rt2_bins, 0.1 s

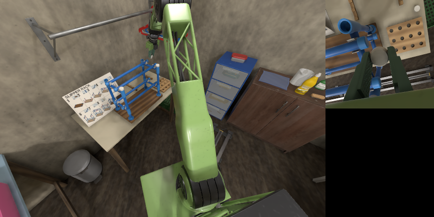R 1046 -79 380, 22 13 -97, 51 -86 0, 28. Base. Camera 14 169 890, 62 -22 -75, -33 -95 0

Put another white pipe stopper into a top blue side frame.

0 132 143 130 128 128 130 255 128 128 128
